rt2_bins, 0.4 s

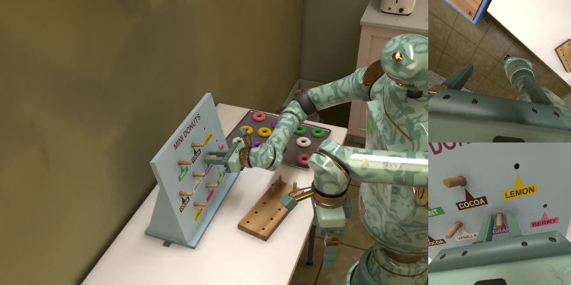R 602 -243 173, 88 -39 -26, -40 -92 0, 28. L 360 386 434, 0 0 -100, 0 -100 0, 110. Base. Camera 567 1164 1279, 1 -80 -60, -100 1 -4

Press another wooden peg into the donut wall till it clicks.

0 83 144 132 140 155 129 191 128 128 128 128 128 128 0 128 128 128
